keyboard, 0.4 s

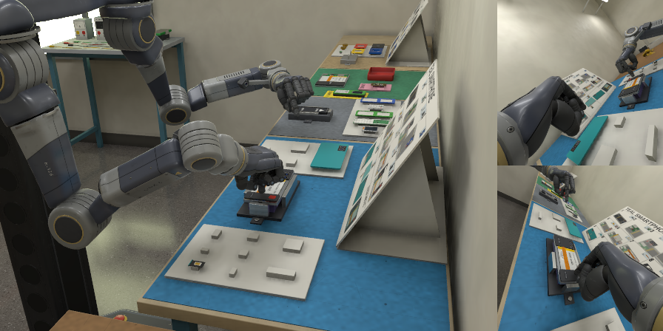R 8 469 942, 17 94 29, 68 -33 66, 0, tips 21 44 80, 17 48 125, 6 43 75, -10 40 66, -22 39 60. L 107 409 1252, 23 64 -73, -18 77 61, 0, tips 21 -44 80, 17 -48 124, 6 -43 74, -10 -40 66, -22 -39 60. Base. Camera 528, -2 40 91, 100 4 0

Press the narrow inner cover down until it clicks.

R> f12 s1
